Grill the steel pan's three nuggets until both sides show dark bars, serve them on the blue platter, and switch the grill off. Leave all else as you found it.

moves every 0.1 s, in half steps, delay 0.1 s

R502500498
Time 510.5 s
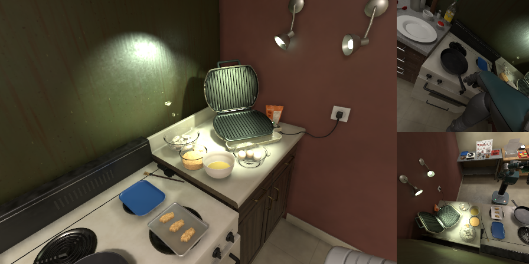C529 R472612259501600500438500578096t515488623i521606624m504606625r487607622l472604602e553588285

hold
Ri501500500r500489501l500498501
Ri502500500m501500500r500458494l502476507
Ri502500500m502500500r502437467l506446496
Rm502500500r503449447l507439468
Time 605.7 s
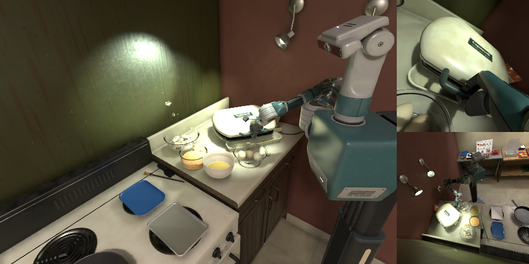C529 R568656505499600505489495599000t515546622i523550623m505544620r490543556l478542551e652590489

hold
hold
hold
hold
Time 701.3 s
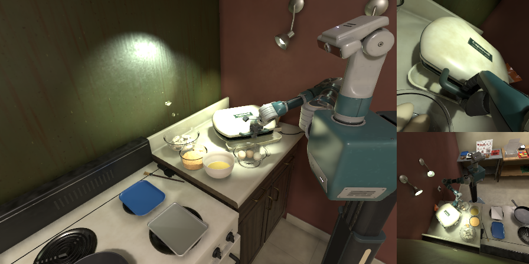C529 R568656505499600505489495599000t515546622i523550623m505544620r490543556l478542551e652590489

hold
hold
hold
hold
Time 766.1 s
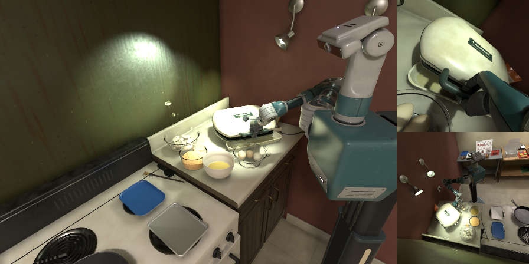C529 R568656505499600505489495599000t515546622i523550623m505544620r490543556l478542551e652590489

hold
hold
hold
hold
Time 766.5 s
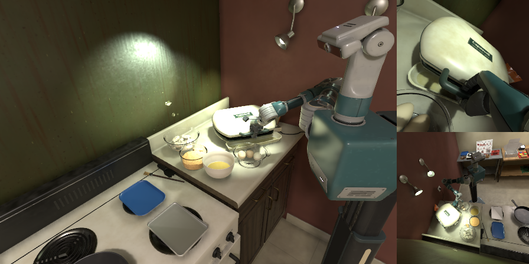C529 R568656505499600505489495599000t515546622i523550623m505544620r490543556l478542551e652590489

hold
hold
hold
hold
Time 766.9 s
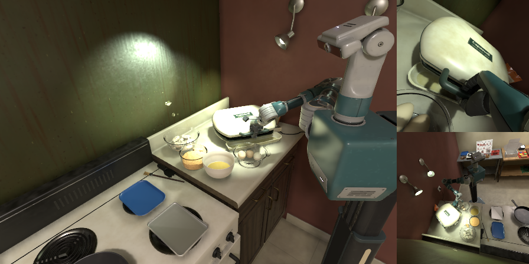C529 R568656505499600505489495599000t515546622i523550623m505544620r490543556l478542551e652590489

hold
hold
hold
hold
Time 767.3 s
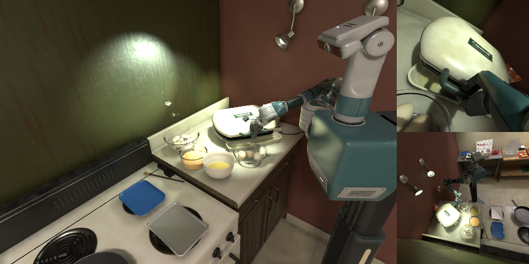C529 R568656505499600505489495599000t515546622i523550623m505544620r490543556l478542551e652590489

hold
hold
hold
hold
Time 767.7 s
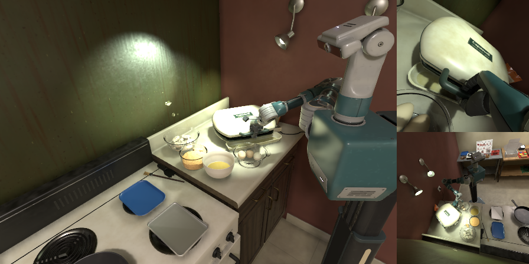C529 R568656505499600505489495599000t515546622i523550623m505544620r490543556l478542551e652590489

hold
hold
hold
hold
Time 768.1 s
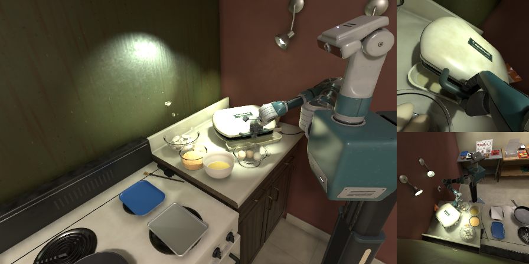C529 R568656505499600505489495599000t515546622i523550623m505544620r490543556l478542551e652590489

hold
hold
hold
hold
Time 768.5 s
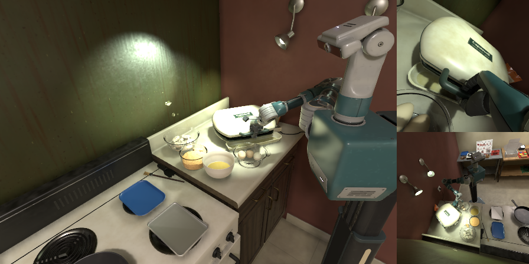C529 R568656505499600505489495599000t515546622i523550623m505544620r490543556l478542551e652590489

hold
hold
hold
hold
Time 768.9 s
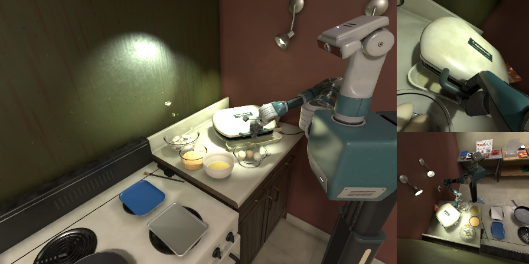C529 R568656505499600505489495599000t515546622i523550623m505544620r490543556l478542551e652590489

hold
hold
hold
hold
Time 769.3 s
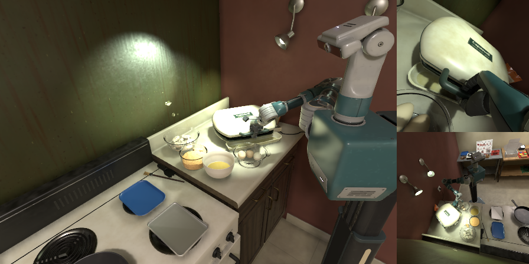C529 R568656505499600505489495599000t515546622i523550623m505544620r490543556l478542551e652590489

hold
hold
hold
hold
